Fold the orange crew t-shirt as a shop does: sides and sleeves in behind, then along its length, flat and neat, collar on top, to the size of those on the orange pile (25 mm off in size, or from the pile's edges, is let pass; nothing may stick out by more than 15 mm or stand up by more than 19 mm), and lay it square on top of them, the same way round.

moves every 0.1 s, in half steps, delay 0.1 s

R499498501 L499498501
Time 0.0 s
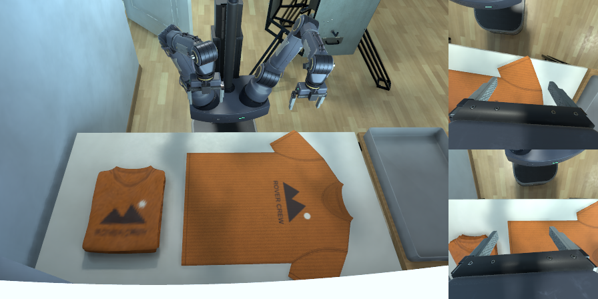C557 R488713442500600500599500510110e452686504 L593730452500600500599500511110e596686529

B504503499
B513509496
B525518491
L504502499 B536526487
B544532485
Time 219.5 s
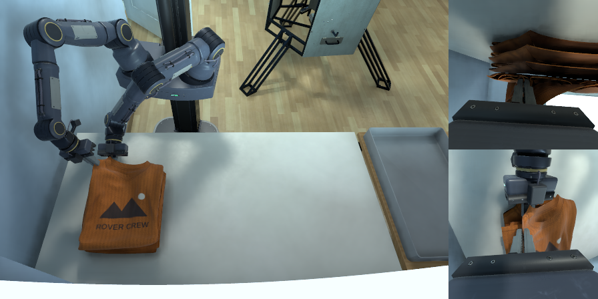C557 R383744387532595501595468503003e357649454 L392763384502536407600500503002e438679439

L518498501
L517498502
L516498501e511500491
L513498501
L511498503
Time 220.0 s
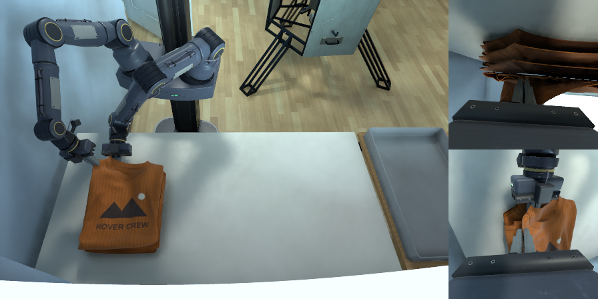C557 R383744387532595501595468503003e357649454 L396763384503536407600500503002e440678438

L509498503
hold
hold
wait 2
L506500503
L507500504
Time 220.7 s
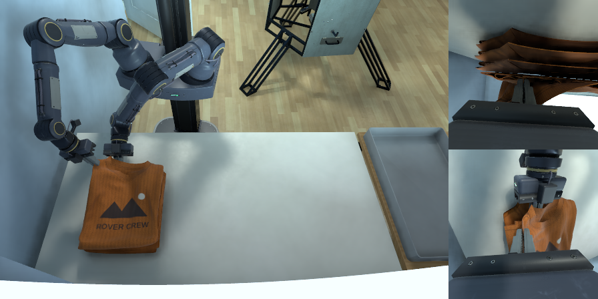C557 R383744387532595501595468503003e357649454 L398763384503536407600500503002e441677437

L510500504
L510500504
hold
L504498504500500500515
L503498503500500500512
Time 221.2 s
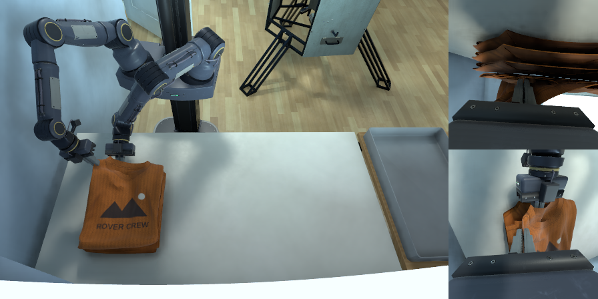C557 R383744387532595501595468503003e357649454 L399763385503536407600500503002e441677437

L503498503
hold
hold
hold
L501498501500498500504
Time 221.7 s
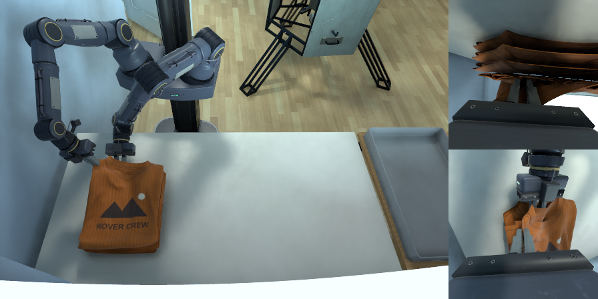C557 R383744387531595501595468503003e357649454 L399763385503536407600500503014e441677437

hold
L501496501500500500500
L503494503
L501490504
L499490510
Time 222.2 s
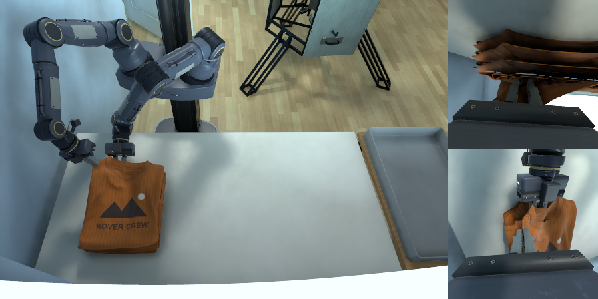C557 R383744387532595501595468503003e357649454 L400763385503536407600500503018e441677437

L496490518
L491494530
L488496541500500500503
L488500553
R501500501 L493502560500500500506
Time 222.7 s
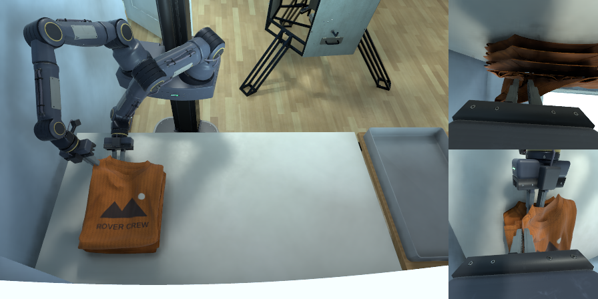C557 R383744387532595501595468503003e357649454 L397761392503536407600500503018e439675439

R500510503 L501502568503500500500
R499520507499500499500 L514502569507500501504
R496530510500500497500 L534504563510500501500
R493532510500500497500 L549504556510500501500e517490488
R495532509500500497500 L556504540
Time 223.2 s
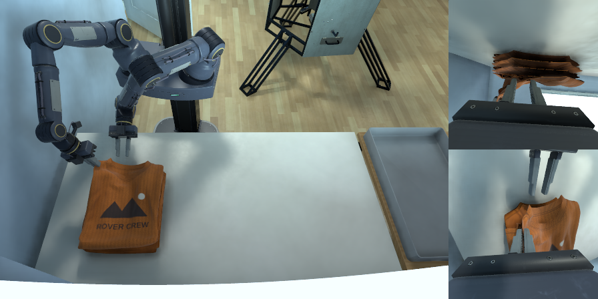C557 R382749388533594501594467503003e356650454 L400762409502541409600500503028e436673442

R497526509 L549504524506498500500
R499516507 L531502514
R500504503499502499500 L513498507500500500503
hold
R501496501500500500500 L501500501500500500500
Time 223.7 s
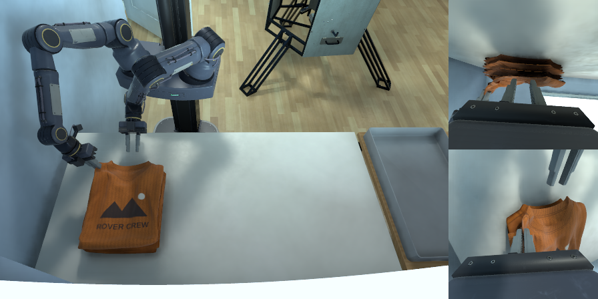C557 R381754389534594501594466503003e354653453 L408763414503544410600500503028e440672439

hold
hold
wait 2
R500506503
R497512503
R494518503
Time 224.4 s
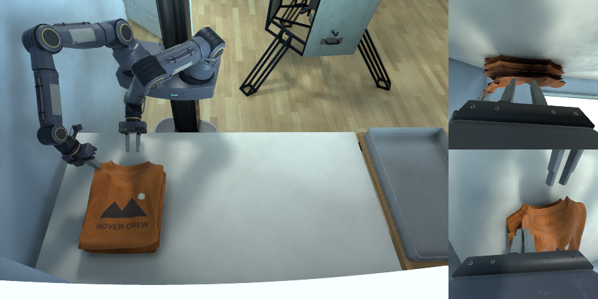C557 R381754389534594501594466503003e354654453 L408763414503544410600500503031e440672439

R494522503
R496524504
R497526503
R497524503
R497524503
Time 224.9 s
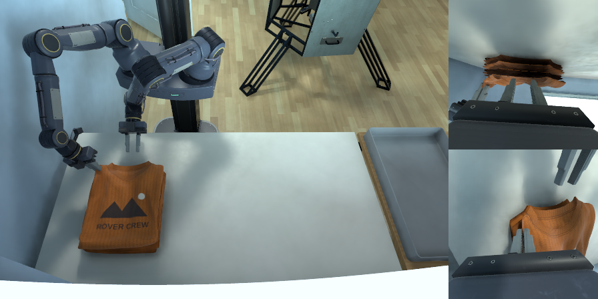C557 R379760390534594501594466503003e353657452 L408763414503544410600500503031e440672439

R497520503
R499516501500500500515
R500508503500500500513
hold
hold
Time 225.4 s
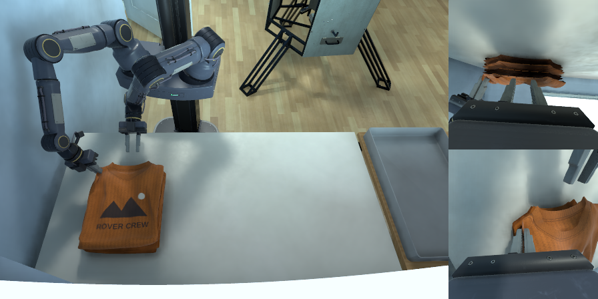C557 R378765390534594501594466503006e352661450 L408763414503544410600500503031e440672439

R501498501500500500503
R499498501
R496500501500500500510
R494502500
R494502500
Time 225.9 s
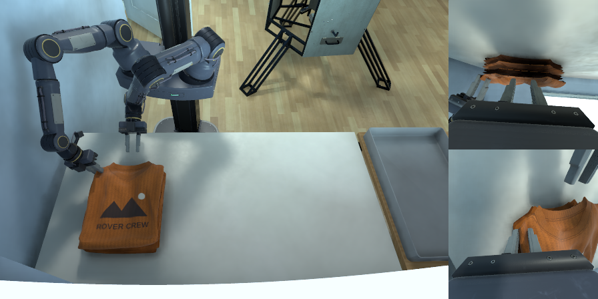C557 R377765390535594501594465503026e352661450 L408763414503544410600500503031e440672439

R496500501
R496498501
R496494501
R494490500499500501500
R496480501499500504500
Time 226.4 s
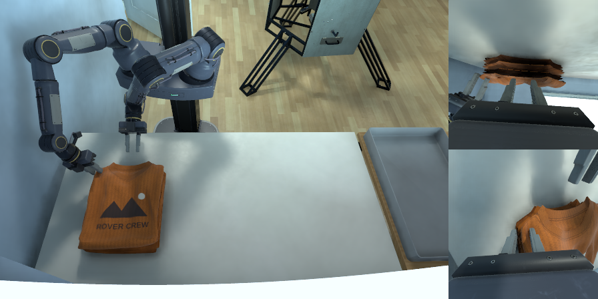C557 R376766390535594501594465503026e351661451 L408763414503544410600500503031e440672439

R497472503500500508504
R500462503500500514500
R501452501500500517506
R510442498499500518500
R513438498499500521500
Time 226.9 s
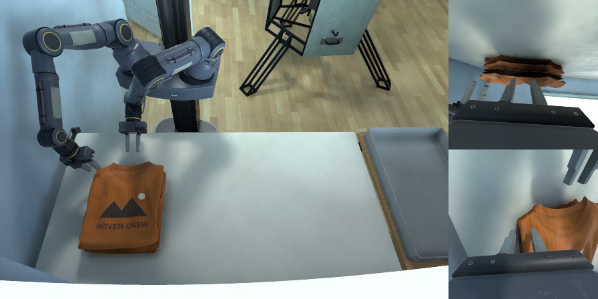C557 R375758390526596501596474503032e355654452 L408763414503544410600500503031e440672439

R514436497499500521500
R513440498499500518500
R508462500500500511500
R504484501
hold
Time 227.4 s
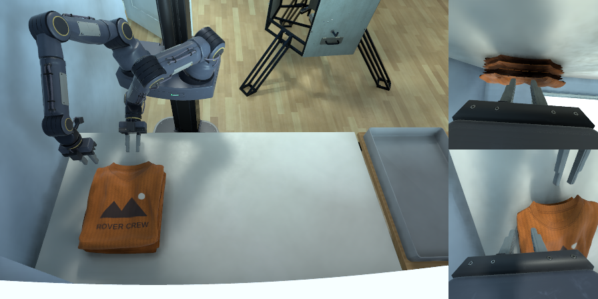C557 R377744389511599500599489503032e364643455 L408763414503544410600500503031e439672439

hold
R504496501501506501500 L507494501503502503500
R507494501501510501500 L513488501509504505500
R510492501501514501500 L518486501511506508500
R509492503501516501500 L520486502511508508500
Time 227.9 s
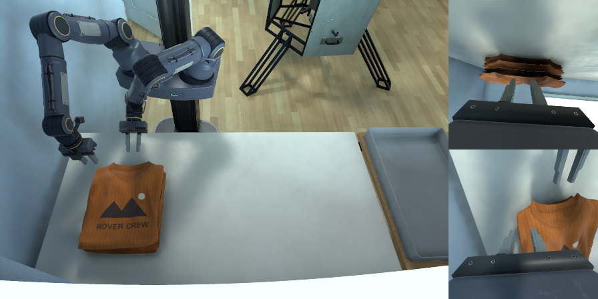C557 R378743389510599500599490499032e365643455 L409762413501546411600502502031e442670438

R509492503501520501500 L521484504511512508500
R507492501501520501500 L523482502513512507500
R507492501501522501500 L523482500513514507500
R509490503501524501500 L521482498514516505500
R510490504501524501500 L523482500513518504500
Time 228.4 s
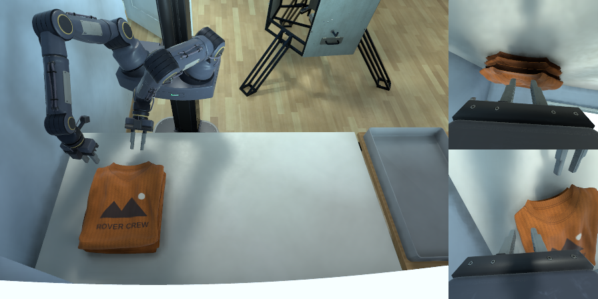C557 R379742389509600500598491482032e368641455 L414758414488556418599509492031e454660434

R510490501501524501500 L523478500513518504500
R510490501503526503500 L524476498513522501500
R510490501503526503500 L523476497511524500500
R511490503501528501500 L524478495511526497500
R509490503501528501500 L523478497510526493500
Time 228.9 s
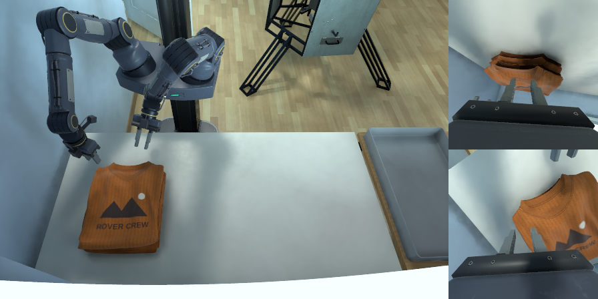C557 R382740389507600500591493460032e372639455 L420753413473564428596513475031e471649434

R509488503501528501500 L523476497510528490500
R511488503501528501500 L521476495510530487500
R511488503501530501500 L521476495508530486500
R511490503503530503500 L520476494508530483500
R510490501501530504500 L520476491507532481500
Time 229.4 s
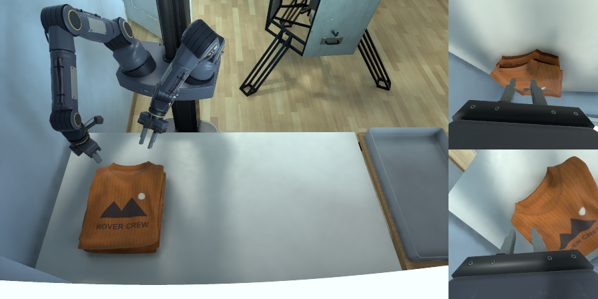C557 R384737389506600500578495438032e376637456 L426747411463573442588507453031e486637440

R510490501500528503500 L518476487507534481500
R509488503501530501500 L520478485508534480500
R509488503501530501500 L520478485508532480500
R510490501501528501500 L518478484508532480500
R510490501500528503500 L518478481507534479500
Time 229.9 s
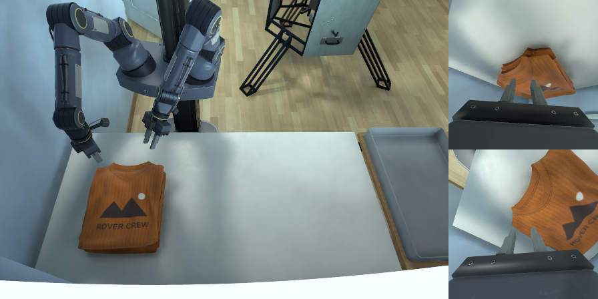C557 R386735389504600500558498419032e380636457 L431742408462583459570497429031e487625452

R509490503500528503500 L517478480508534477500
R510488504500528503500 L518480478508532477500
R509490503501526501500 L518480478508532477500
R509490503501524501500 L519482477509530476500e455508507
R509492503499524501500 L517482477509530476500e458512501
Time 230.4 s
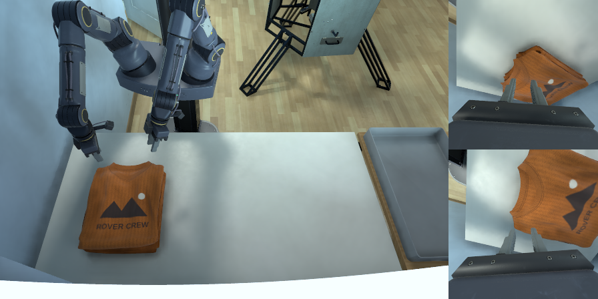C557 R389732389502600500536499407032e385634457 L435736402469592476545492411031e474621461

R509490503499524501497 L514484477509528476500
R507490501500522500500 L514484477511526477500
R507492501501520501500 L514486480511524477500
R507494501500518503500e504502499 L514486480509522479500
R509494503499518501500 L512486481508520480500
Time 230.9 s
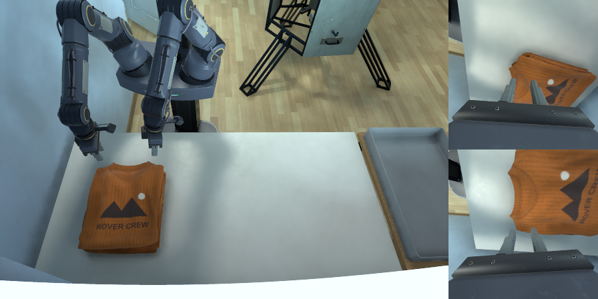C557 R390730389501600500516500401032e388633458 L439732395486599491519494402031e465625459

R504492504500516500500 L511488483510520481500
R504492504500512500500 L508490486510516484500
R501496501500508500500 L505492491507508490500
R501498501 L503496500501504496500
hold
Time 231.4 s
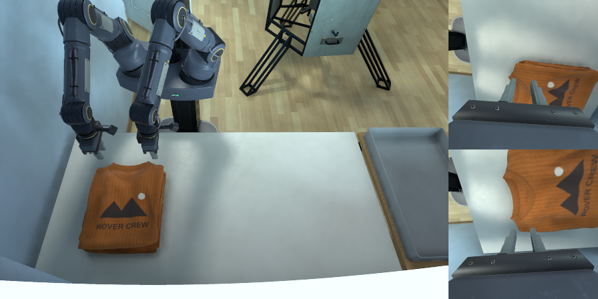C557 R392729389500600500503500400029e389633459 L442729391500600501504501400031e461629455

hold
L500498500
hold
B503501500
B513503500
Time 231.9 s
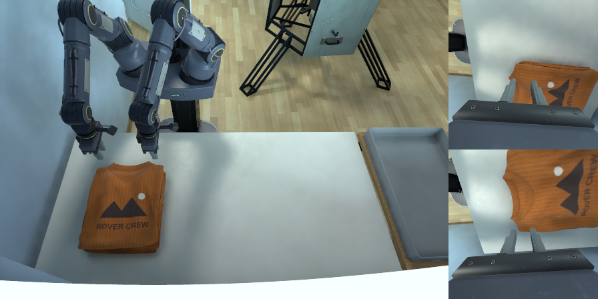C557 R392729389501600500503500400029e389633459 L442729391500600500503500400031e461629455

B527505501
R501502496501500501500 B541508501
B550510501
B556512501
B556512501
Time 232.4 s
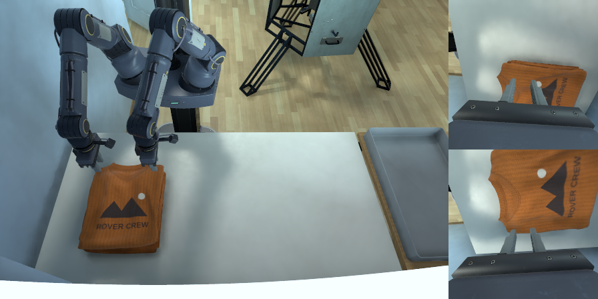C557 R393729373500600500503500400029e390633442 L443729375500600500503500400031e462630439

B552511501
B544509501
B533507501
B518504501
hold
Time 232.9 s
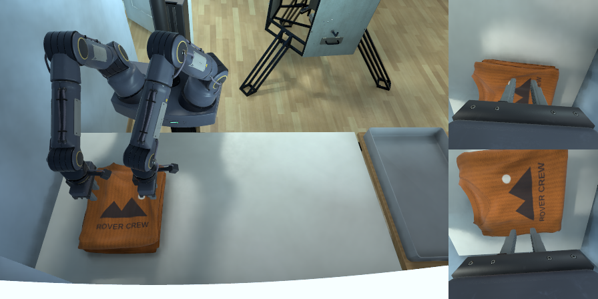C557 R395730348500600501504501400029e392633418 L445730350500600501504501400031e464629415

hold
hold
hold
hold
hold
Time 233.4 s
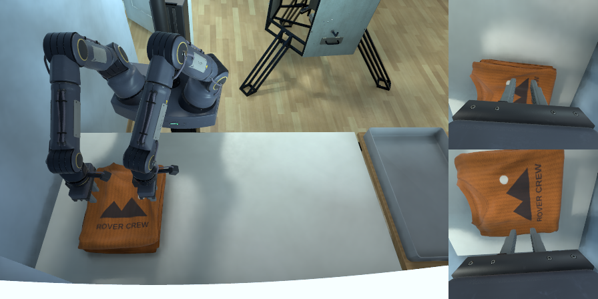C557 R395729347500600500504500400029e392633416 L445729349500600500504500400031e464629413

hold
R500506520
R499516538500500500497
R500526555
R498530559
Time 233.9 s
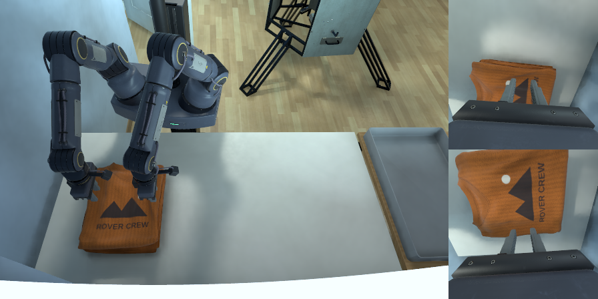C557 R395731350500600500504500400029e392631417 L445729349500600500504500400031e464629413

R498540565
R498544562500502500497
R500550564
R498552559
R500552552
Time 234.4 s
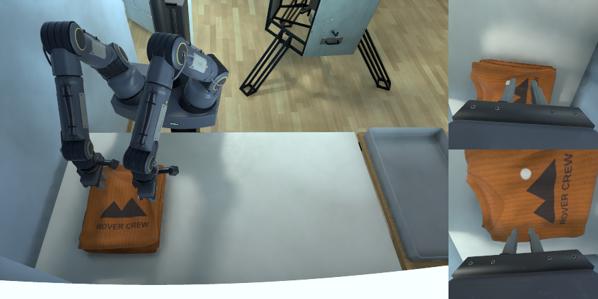C557 R395742366500600500503500400023e391628421 L445729349500600500504500400031e464629413

R500554547
R501548537
R499542530
R500538517
R502536507
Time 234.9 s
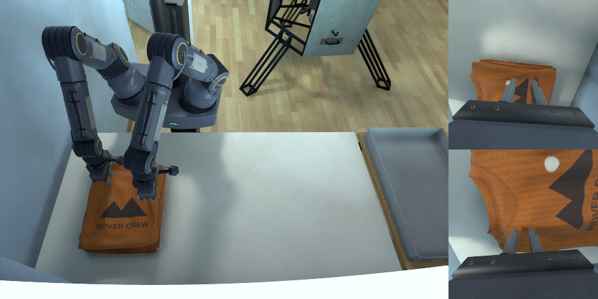C557 R394755376500600500503500400023e392630419 L445729349500600500504500400031e464629413

R500532503
R500526503
R500516503500500500497
R501502501
R506474497
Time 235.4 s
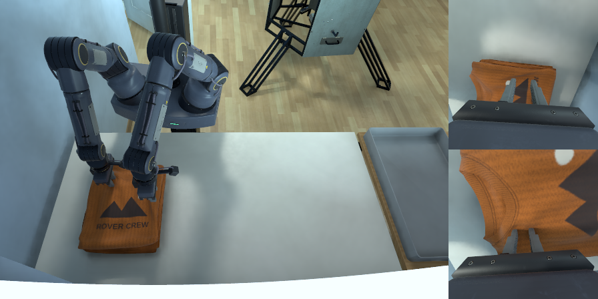C557 R394763377500600501503501400023e393635414 L445729349500600500504500400031e464629413

R510450493499500501496
R524456481497500500490
R533478474500500500503
R532512475
R522534483
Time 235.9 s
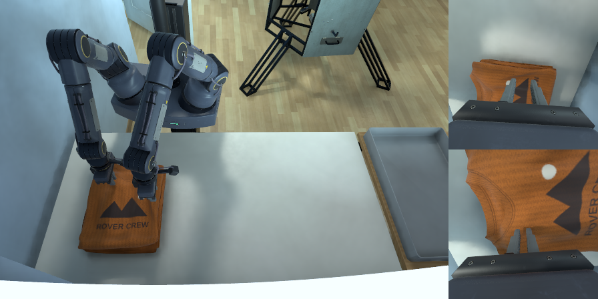C557 R399755373500600500503500400013e395632417 L445729349500600500504500400031e464629413

R510536493
R504528499
R501516501
R499502501
R496474499
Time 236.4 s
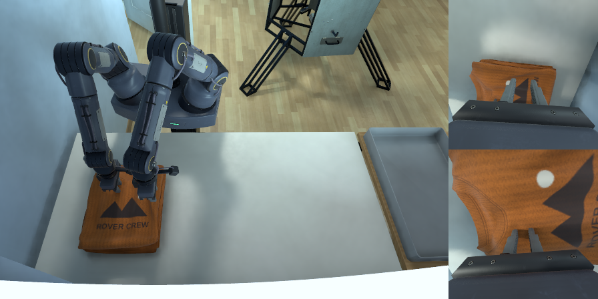C557 R402763371500600500503500400022e398637412 L445729349500600500504500400031e464629413

R490450496
R480454489
R469478484
R469512484500500500500
R480534489
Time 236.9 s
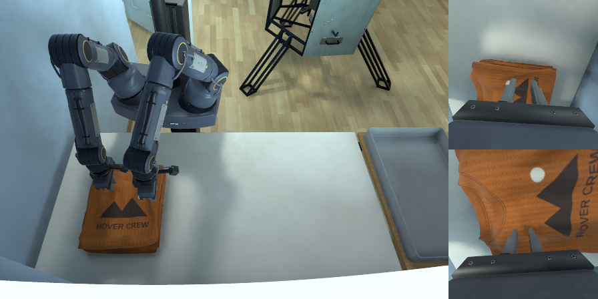C557 R398755368500600500503500400022e395634415 L445729349500600500504500400031e464629413

R490538496
R497528500
R501516501
R500500500
R500474494
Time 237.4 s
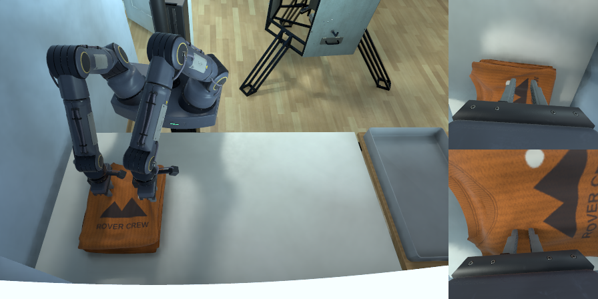C557 R395763367500600500503500400022e393639411 L445729349500600500504500400031e464629413

R500452486
R501456465e492492506
R498480451
R496512452
R498534468
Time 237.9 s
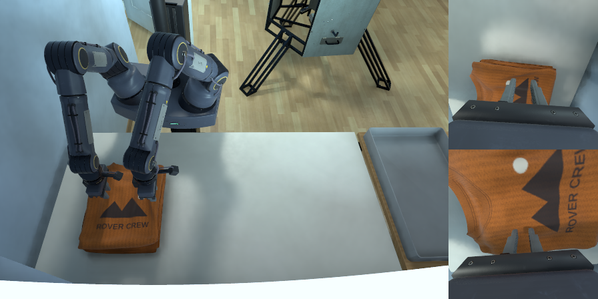C557 R394755360500600500503500400022e392638411 L445729349500600500504500400031e464629413

R500536486
R500526497
R500514500
R501504501
R501484501
